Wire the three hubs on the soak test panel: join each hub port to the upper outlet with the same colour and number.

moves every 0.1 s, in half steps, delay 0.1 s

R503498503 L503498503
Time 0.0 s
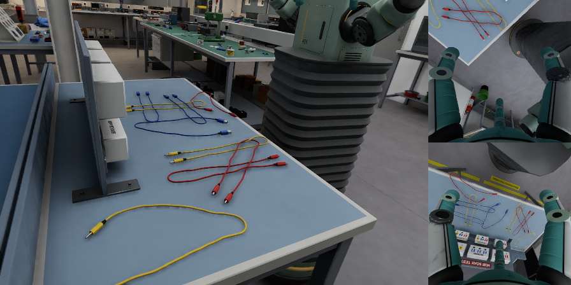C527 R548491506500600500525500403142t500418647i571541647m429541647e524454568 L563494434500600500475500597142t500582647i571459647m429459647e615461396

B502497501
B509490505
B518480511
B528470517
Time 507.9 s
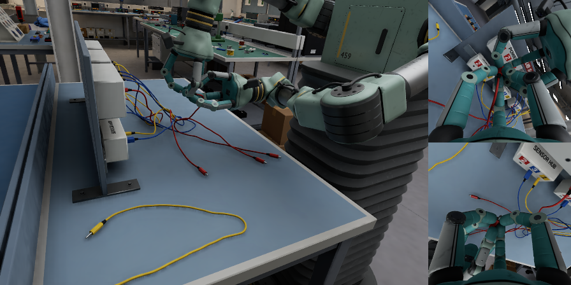C527 R485550407481598493457498590006t500486632i507505631m492506631e511479478 L491549408407500463500400500007t500512648i511494647m491494648e565539364

Lt500488494i487508492
hold
Lm512510491
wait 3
Rt500505497i499497499m501496498
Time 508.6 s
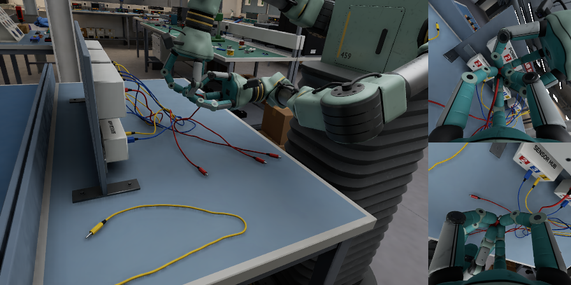C527 R485550407481598493457498590006t500486632i507505631m492506631e511479478 L491549408407500463500400500006t500511647i510494647m492494647e565539364

Rt500501500i499500500m501500500
Rt500498500i501501500m499501500
Rt500497500i503501500m497501500
Rt500496499i504501499m496501499
Rt500494499i508504500m491503500
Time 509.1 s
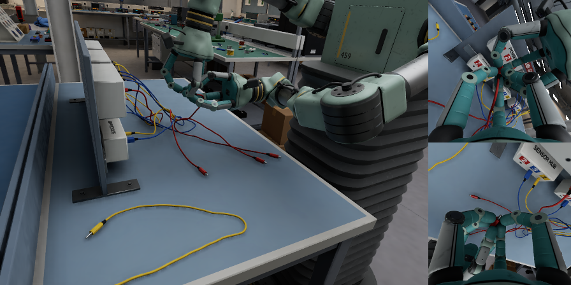C527 R485550407481598493457498590009t500483633i508506631m491508632e511479478 L491550408407500463500400500006t500511647i510494647m492494647e565539364

Rt500497500i508504501m490504501
Rm490503502
Ri504502501m491502502
hold
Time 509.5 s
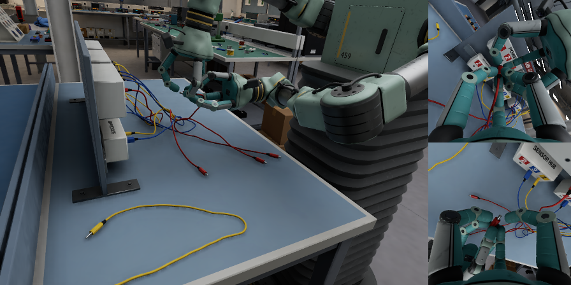C527 R485550407481598493457498590024t500479632i516510632m484511631e511479478 L491550408407500463500400500005t500511647i510494647m493494646e565539364

Rm495500502
Rm496499502
R502496501m496498502
R498492499m497498502
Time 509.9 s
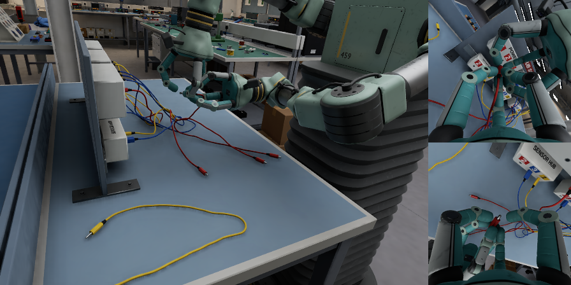C527 R485550407481598493457498590027t500479632i518511632m480513632e511479478 L491550408407500463500400500005t500511647i510494647m493493646e565539364

R493484501m497497502 Lt500487493i485508491m513510491
R488476502m498497502 Lt500489494i486507492m511509492
R485462515m500498501
R485446539m504500499
